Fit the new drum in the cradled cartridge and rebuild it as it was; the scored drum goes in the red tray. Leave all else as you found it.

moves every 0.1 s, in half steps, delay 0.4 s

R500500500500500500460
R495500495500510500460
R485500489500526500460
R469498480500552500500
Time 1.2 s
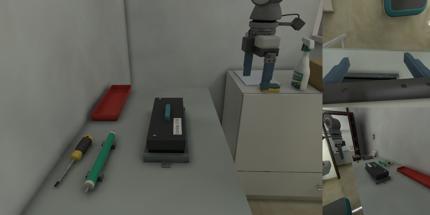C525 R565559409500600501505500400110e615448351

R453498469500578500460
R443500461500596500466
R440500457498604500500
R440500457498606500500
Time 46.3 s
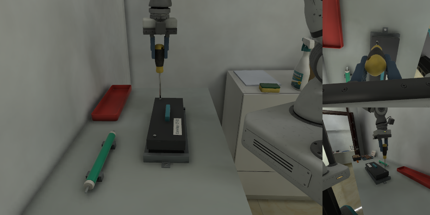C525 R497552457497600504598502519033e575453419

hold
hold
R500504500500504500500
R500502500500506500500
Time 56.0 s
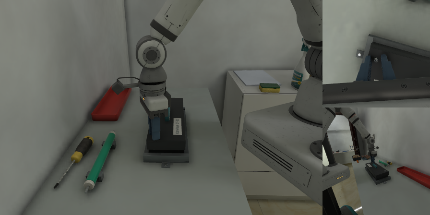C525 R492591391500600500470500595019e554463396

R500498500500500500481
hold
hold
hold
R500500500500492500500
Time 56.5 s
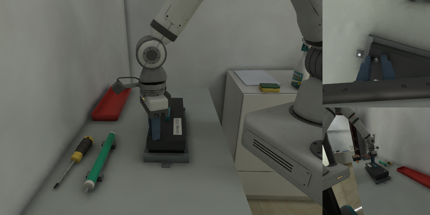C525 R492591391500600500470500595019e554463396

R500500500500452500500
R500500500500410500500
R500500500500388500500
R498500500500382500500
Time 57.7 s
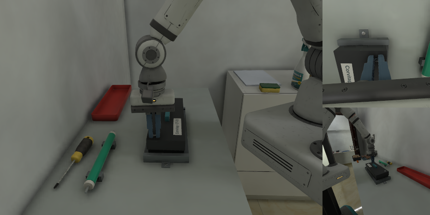C525 R492591391500600500400500499008e554463396

R500498500500382500500
R500498500498380500500
R500498500498380500500
R500498500500382500500
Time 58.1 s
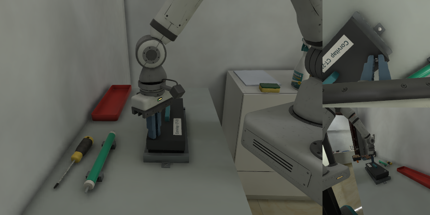C525 R492591391500600500444500417008e554463396

R500498500500382502500
R500498500500382502500
R500498500500382500500
R500498500500380500500
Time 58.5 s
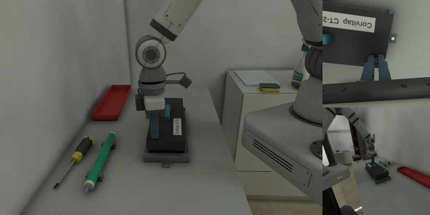C525 R492591391500600500526500403008e554463396

R500498500498380500500
R500498500498382500500
R500498500500382500500
R500498500500382502500
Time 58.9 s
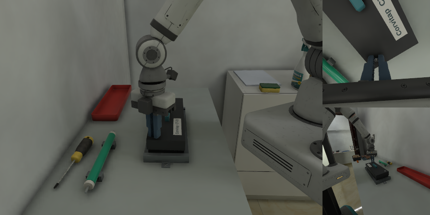C525 R492591391500600500584500446008e554463396

R500498500498382502500
R500498500498384500500
R500498500500394500500
R500498500500412500510
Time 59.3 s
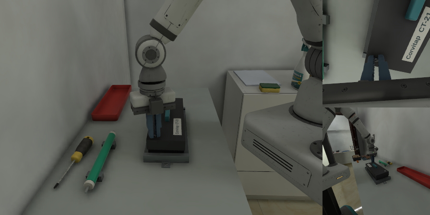C525 R492591391501600500592500538008e554463396

R500498500500448500509
hold
hold
hold
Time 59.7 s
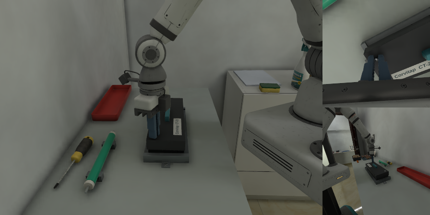C525 R492591391500600500536500593008e554463396

hold
R502502500500548500500
R502502500500594500500
R500502500500616500500
R498500500500618500500
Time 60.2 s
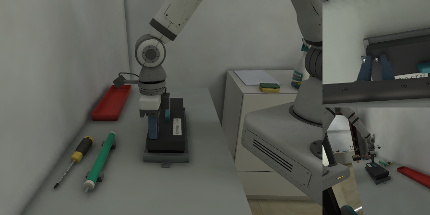C525 R492590391500600500513500599017e554463396

R500500500502620500500
R500500500502618500500
R500500500500618500500
R500500500500618500500
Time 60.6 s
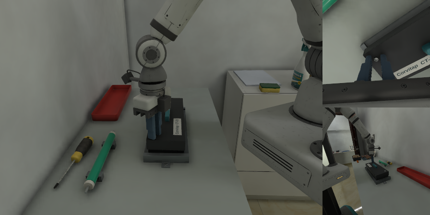C525 R492591391500600500562500579017e554463396

R500500500500620500500
R500500500500620500500
R500500500500618498500
R500498500500618498500
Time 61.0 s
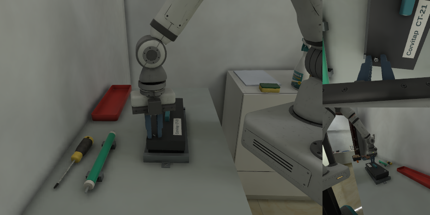C525 R492591390500600500600500505017e554463396

R500498500500618500500
R502500500500618500500
R502500500500618500500
R500500500500620498500
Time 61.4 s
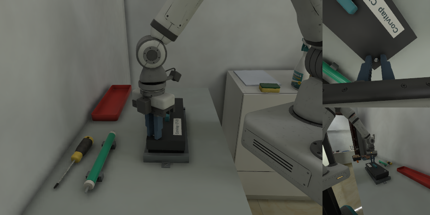C525 R492591391500600500569500428017e554463396

R500500500500620498500
R500500500500618500500
R500500500502618500500
R500498500502618500500
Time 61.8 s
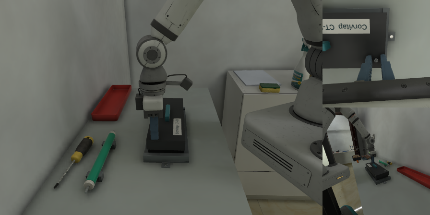C525 R492591390500600500492500400017e554463396

R500500500500618500500
R500500500500618500500
R500500500500620500500
R500500500500620500500
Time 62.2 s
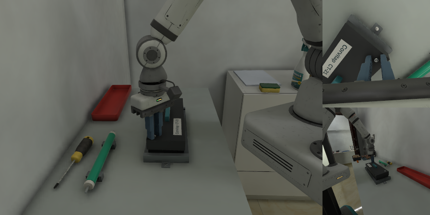C525 R492591390500600500419500441017e554463396

R500500500500618500500
R500498500500616500500
R500498500500604500500
R500500500500586500483
